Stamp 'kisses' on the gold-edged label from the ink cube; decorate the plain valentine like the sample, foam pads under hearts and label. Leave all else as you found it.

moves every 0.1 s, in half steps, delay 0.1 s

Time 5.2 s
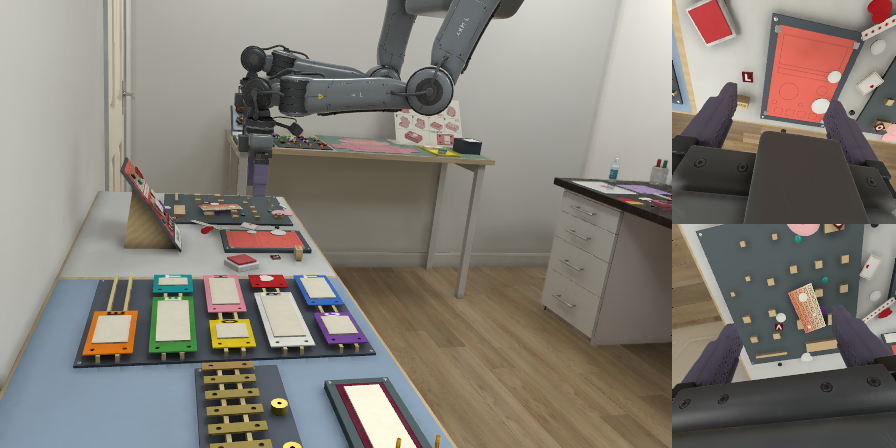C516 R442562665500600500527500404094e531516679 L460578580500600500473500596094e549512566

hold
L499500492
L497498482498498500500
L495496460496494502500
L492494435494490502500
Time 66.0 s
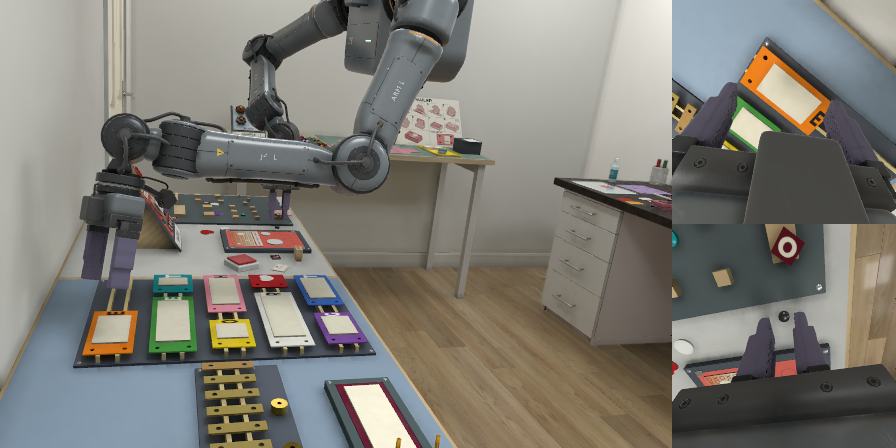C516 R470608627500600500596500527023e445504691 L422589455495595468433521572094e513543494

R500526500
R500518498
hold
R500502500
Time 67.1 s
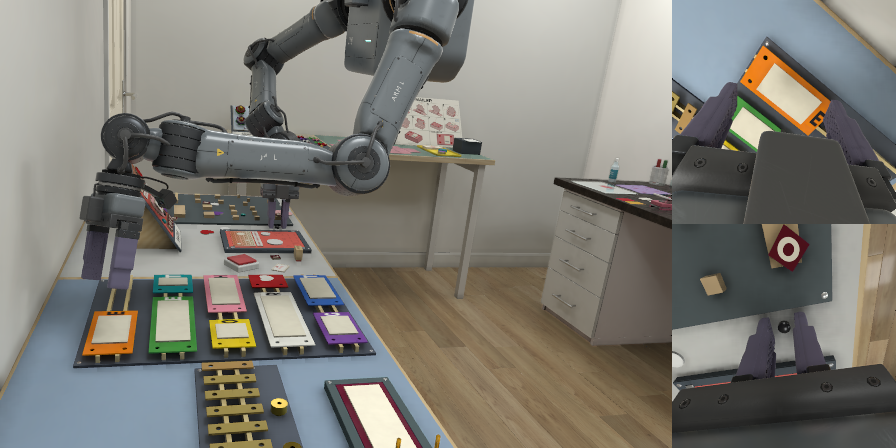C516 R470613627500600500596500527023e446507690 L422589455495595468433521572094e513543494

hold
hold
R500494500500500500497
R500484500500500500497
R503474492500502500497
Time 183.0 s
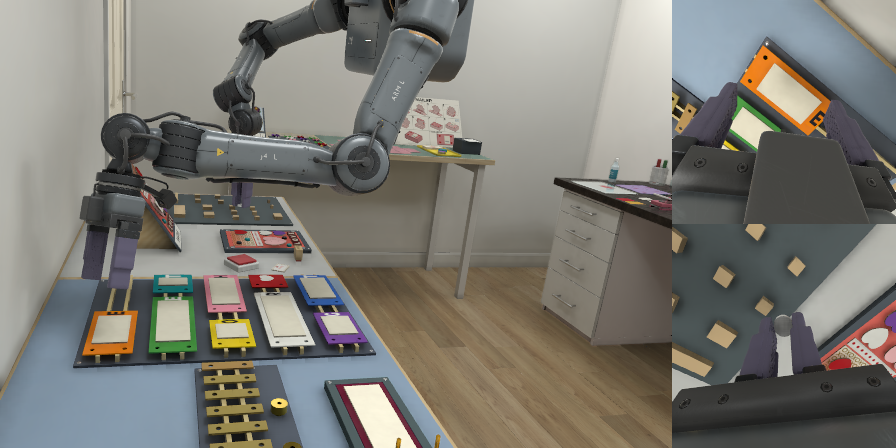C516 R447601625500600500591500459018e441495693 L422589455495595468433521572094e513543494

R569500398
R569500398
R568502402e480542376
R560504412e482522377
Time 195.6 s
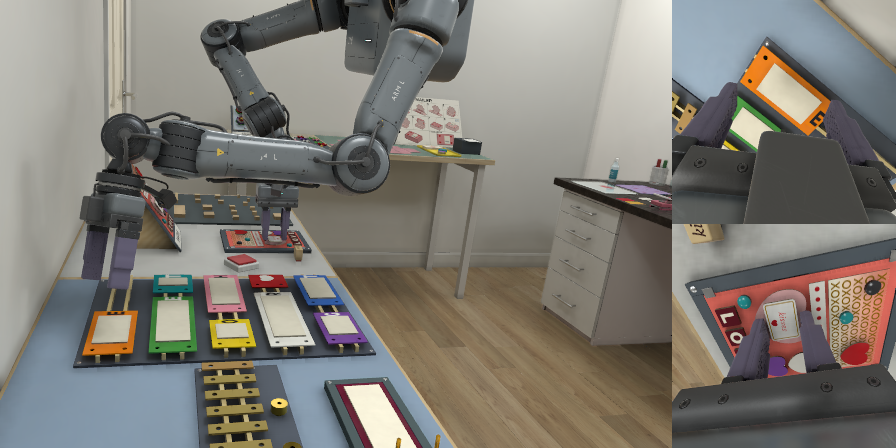C516 R472609590500600500404500473034e427499635 L422589455495595468433521572094e513543494

R494474498
R486466493
R469470482
R450486471
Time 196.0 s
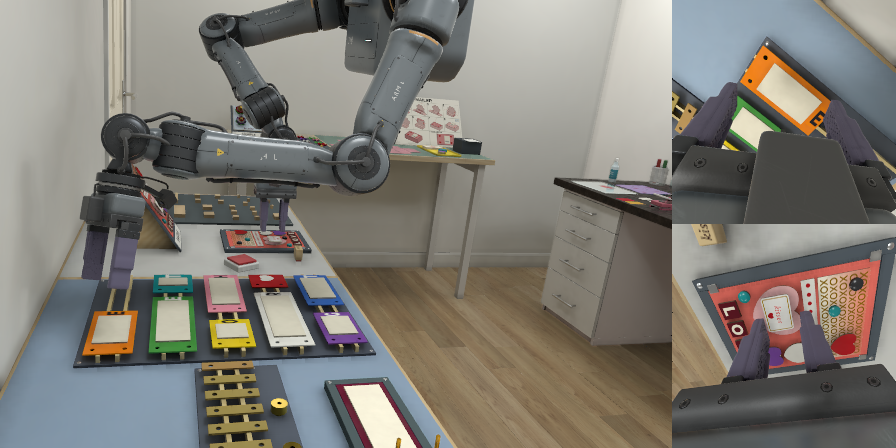C516 R470603589500600500404500473034e426496636 L423589455495595468433521572094e513543494

R438504464
R436516462
R444518468
R463512478
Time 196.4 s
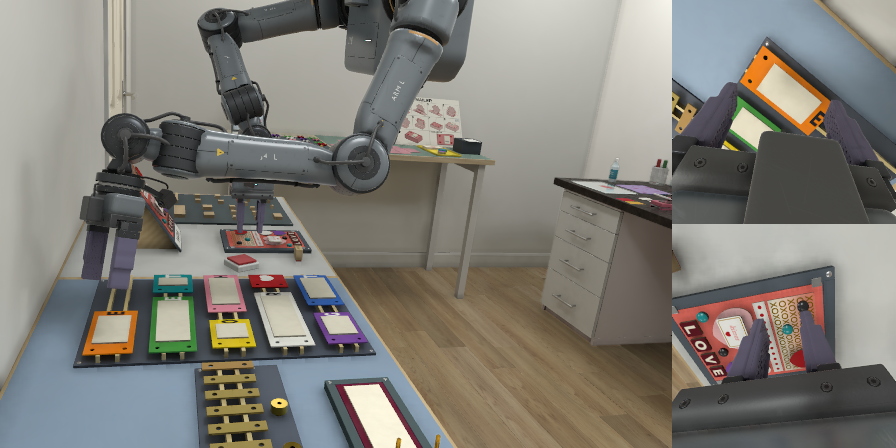C516 R458603582500600500404500473034e425493634 L422589455495595468433521572094e513543494

R481508487
hold
hold
hold
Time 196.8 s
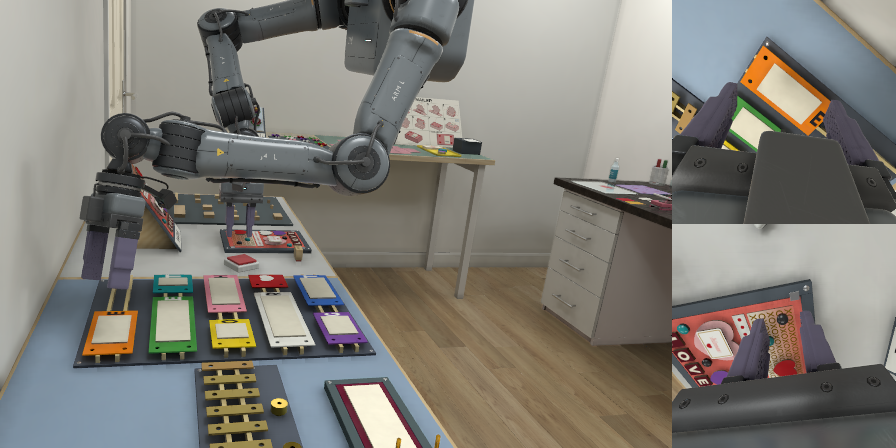C516 R452605579500600500404500473034e426493633 L422589455495595468433521572094e513543494

R500500502500500500466
hold
hold
hold
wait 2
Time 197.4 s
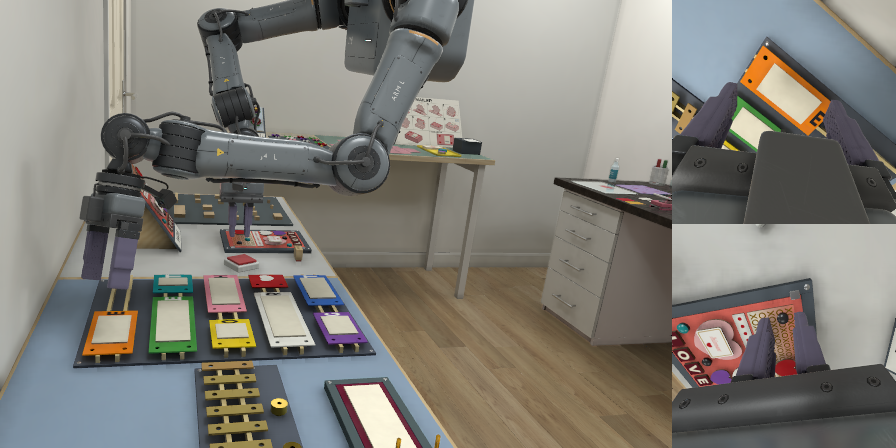C516 R452605579500600500404500473016e425493633 L422589455495595468433521572094e513543494

hold
hold
R500504500
R502512500
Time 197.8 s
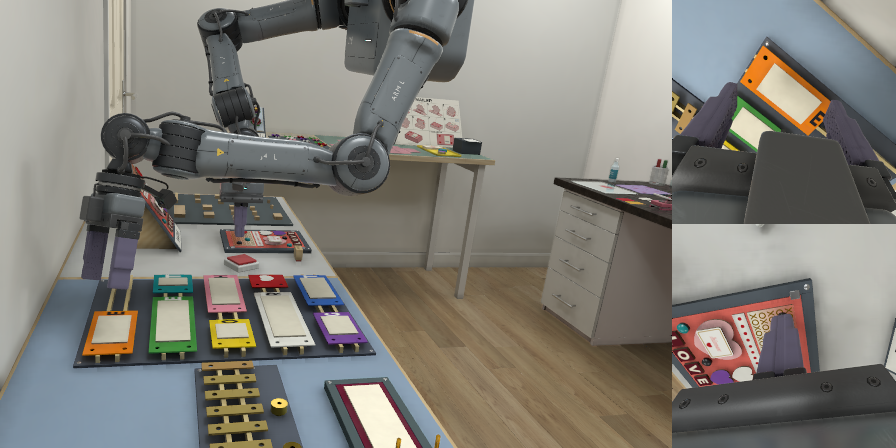C516 R452605579500600500404500473000e425493633 L422589455495595468433521572094e513543494

R504516500
R502516500
R500514500
R500510500
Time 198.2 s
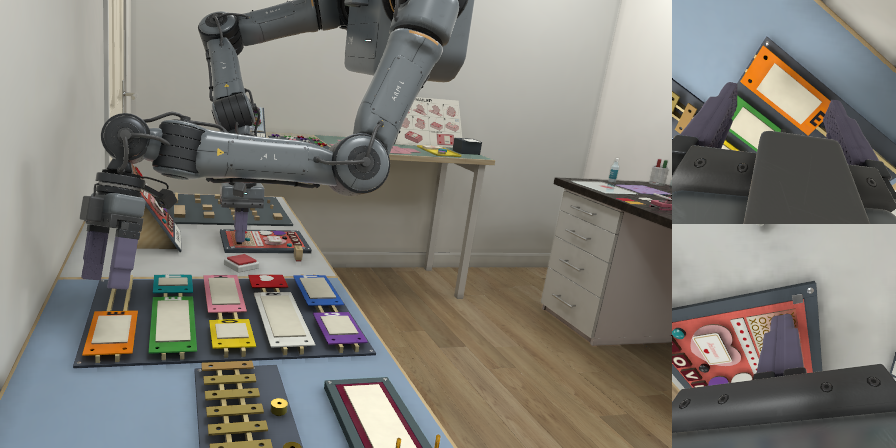C516 R453608579500600500404500473000e426495633 L423589455495595468433521572094e513543494

R500502500
R500492500
R507488516
R517496545
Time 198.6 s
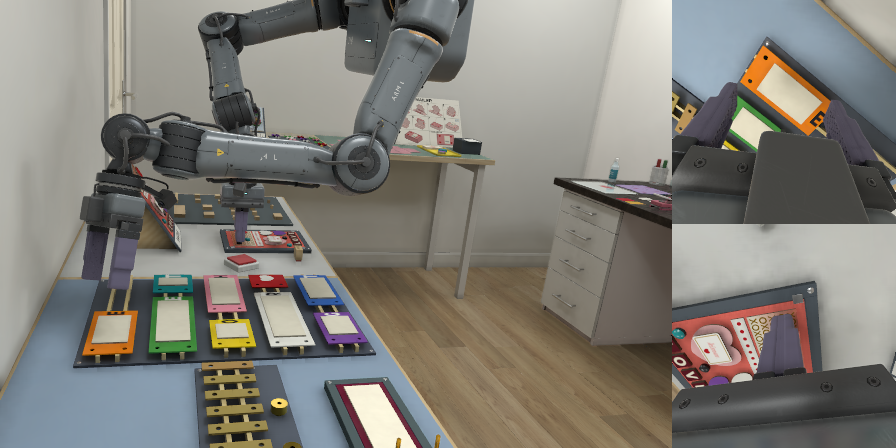C516 R453608579500600500404500473000e426495633 L423589455495595468433521572094e513543494

R521506549
R512508527
R502508504
R498508498
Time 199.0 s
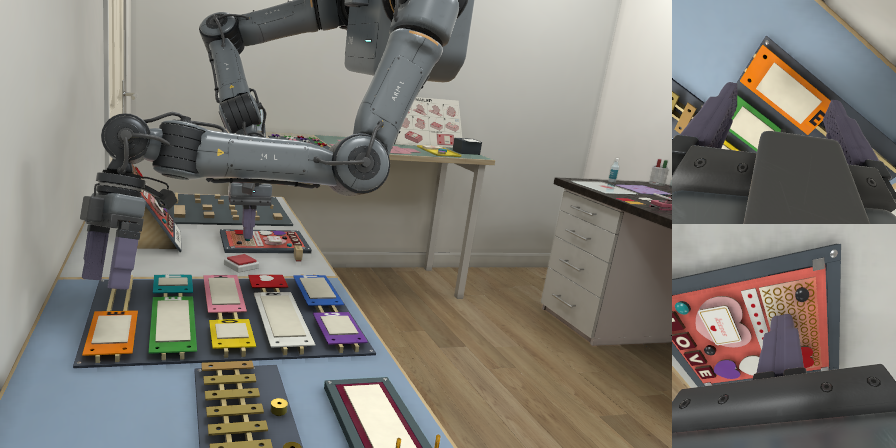C516 R456609587500600500404500473000e426495639 L423589455495595468433521572094e513543495

R500502500
R500492500
R491488513
R477492541
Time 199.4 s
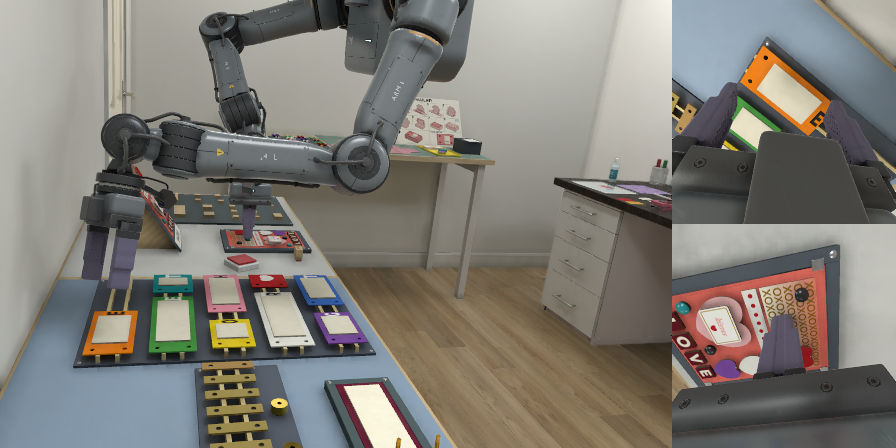C516 R456608587500600500404500473000e425495639 L423589455495595468433521572094e513543494

R472498554
R477504549e502502560
R484508529e507514547
R495510512
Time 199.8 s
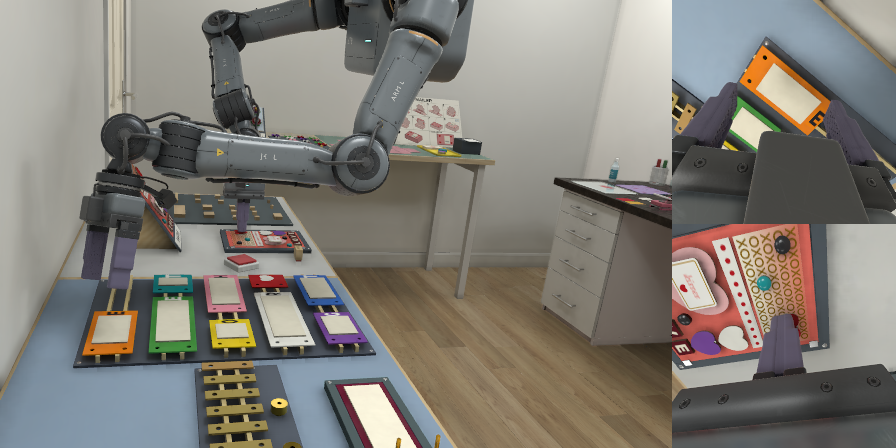C516 R451608597500600500404500473000e425493650 L422589455495595468433521572094e513543495

R498510502
R500510498
R500502500
R500492500
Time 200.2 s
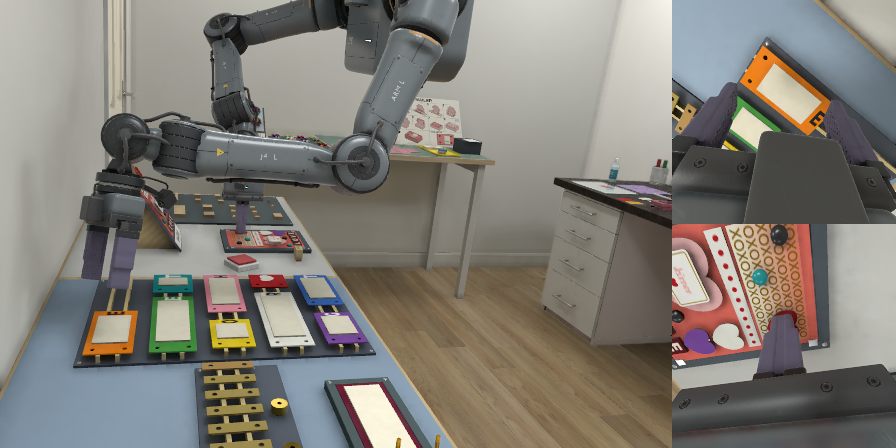C516 R450609598500600500404500473000e426494652 L422589455495595468433521572094e513543494

R516488493
R543492479
R558500472
R550504477
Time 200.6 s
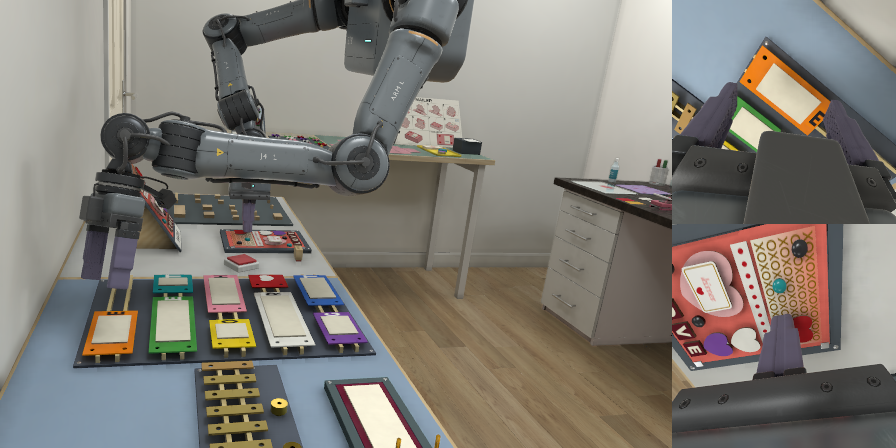C516 R454607596500600500404500473000e426495650 L422589455495595468433521572094e513543494

R531506486
R512512495
R502514500
R498510502
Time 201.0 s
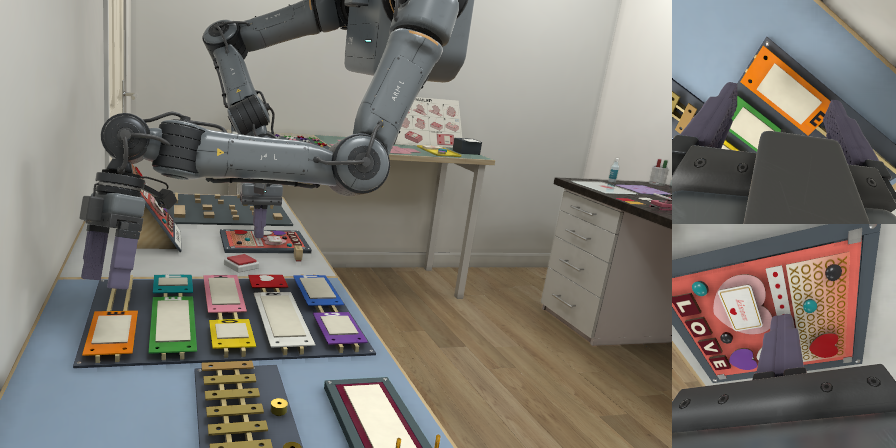C516 R462609592500600500404500473000e427499645 L422589455495595468433521572094e513543494

R498506500
R500506500
R500500500
R500488500
R507484520
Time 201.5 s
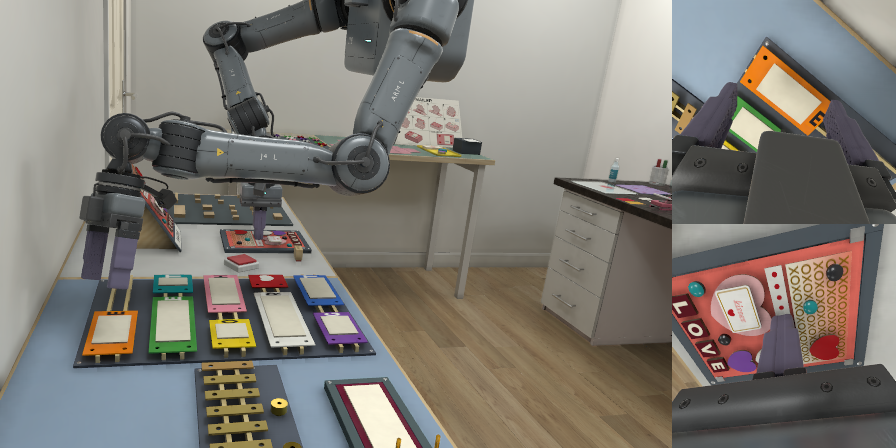C516 R462610593500600500404500473000e427500645 L422589455495595468433521572094e513543494

R516492561
R520504567e508508567
R512510535e511518547
R502510506e509516519
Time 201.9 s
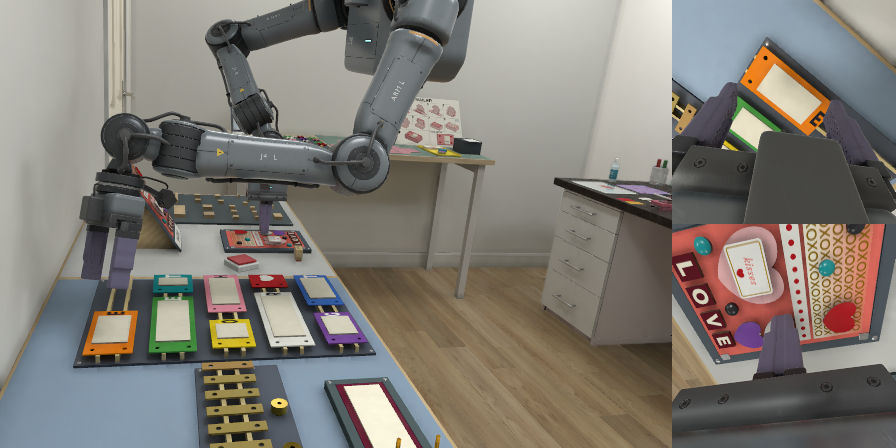C516 R465609602500600500404500473000e427499654 L422590455495595468433521572094e513543494

R498508498
hold
hold
hold
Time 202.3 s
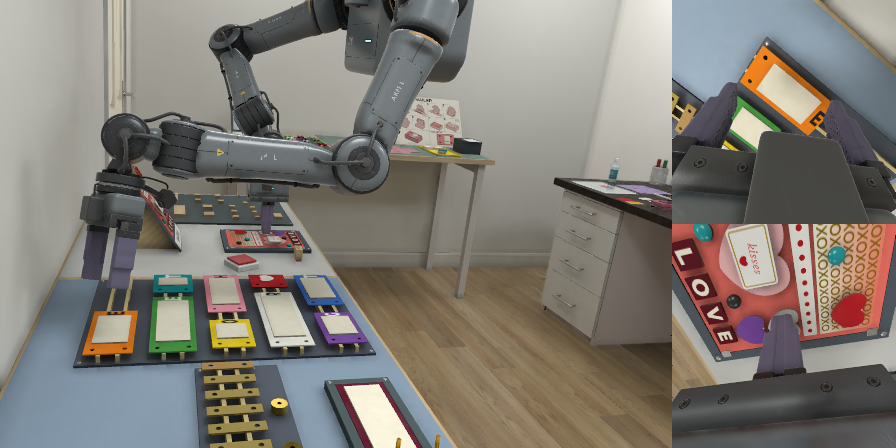C516 R465610603500600500404500473000e428501656 L422589455495595468433521572094e513543494

R498498500
R504490500
R532492508
R555500516
R543508513
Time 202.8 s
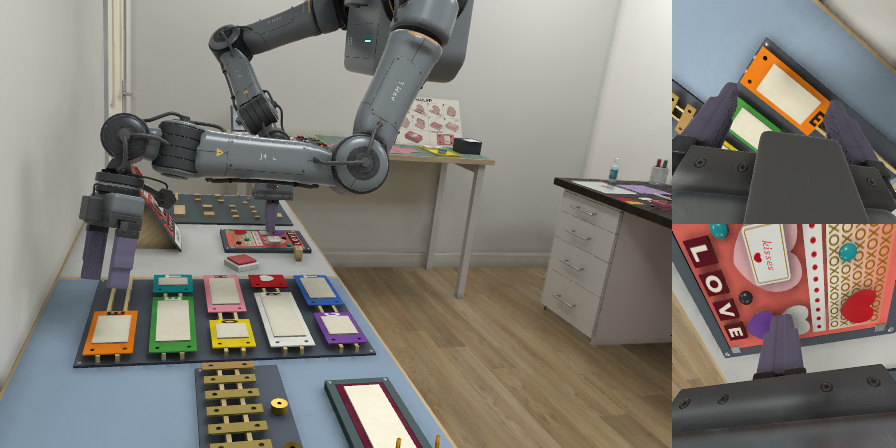C516 R469608604500600500404500473000e429501656 L422589455495595468433521572094e513543494

R514508503
R498508500
R500506500
R500496500
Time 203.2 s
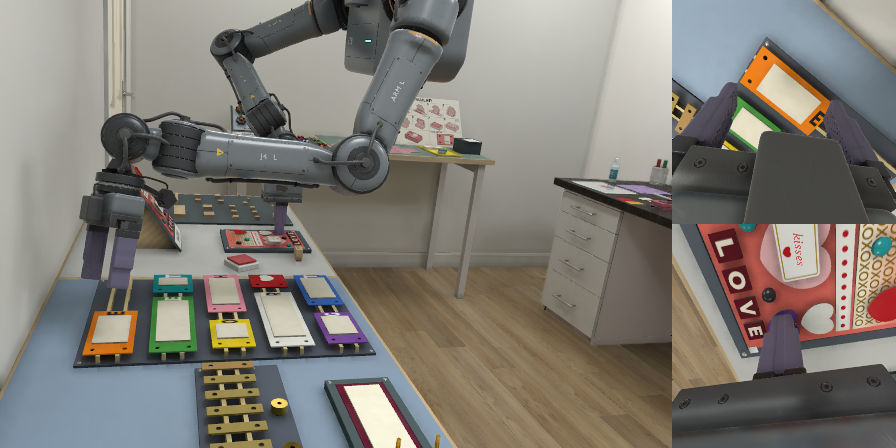C516 R473610605500600500404500473000e430504656 L422589455495595468433521572094e513543494

R502488496
R516490471
R529500450
R525508460
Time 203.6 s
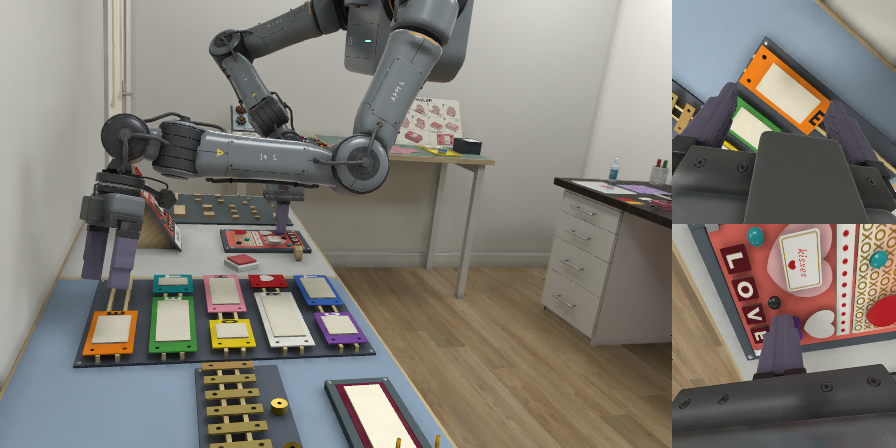C516 R475608601500600500404500473000e429504653 L422589455495595468433521572094e513543494

R507510486
R498508502
hold
R498494502
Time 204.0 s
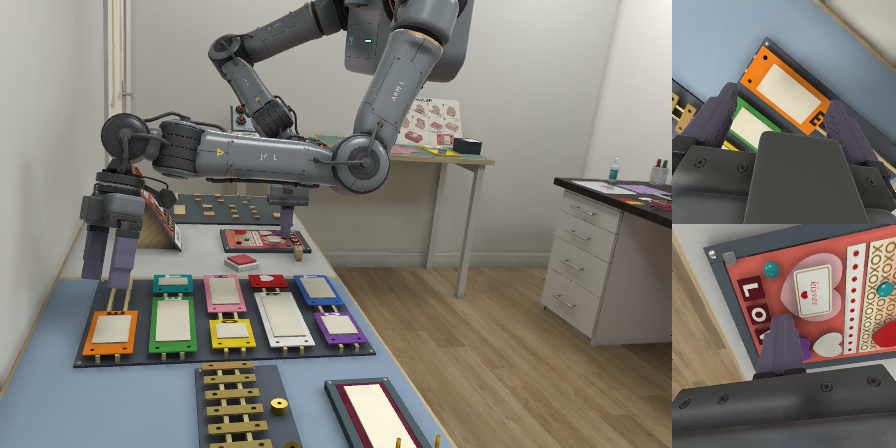C516 R478609598500600500404500473000e430507647 L422589455495595468433521572094e513543494

R496482498
R480486465
R466498436
R473506450
